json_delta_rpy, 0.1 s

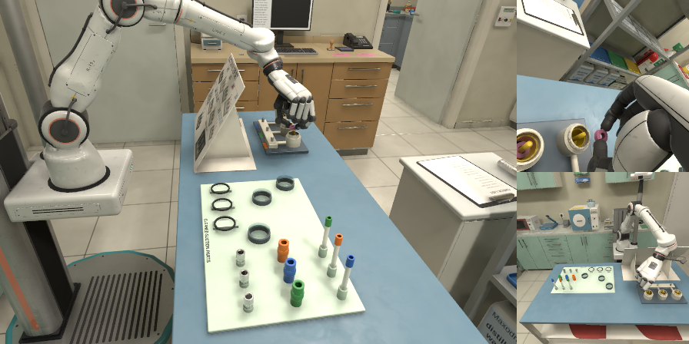R 732 64 83, -6 -13 -99, 77 -64 4, 6, tips 25 46 155, 26 85 156, 9 62 94, -14 59 84, -31 58 76. Base. Camera 440 -939 541, 15 84 -52, 99 -16 4

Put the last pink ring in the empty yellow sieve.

{"arm": {"position": {"x": 0.8, "y": 3.1, "z": -1.1}, "rotation": {"roll": 0.1, "pitch": 0.1, "yaw": 0.2}, "grip": 0.00}}
